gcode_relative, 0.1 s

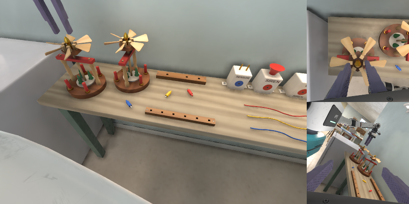R 327 -278 264, 8 99 -7, 90 -4 43, 128. L 481 541 265, 8 3 -100, 38 -92 0, 36. Base. Head 24 49. Camera 141 32 465, 60 27 -75, 41 -91 0

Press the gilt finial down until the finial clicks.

T2 G91 G1 X-10.0 Y-6.6 Z5.5 A1.3 B-2.9 C0.0 S56.5
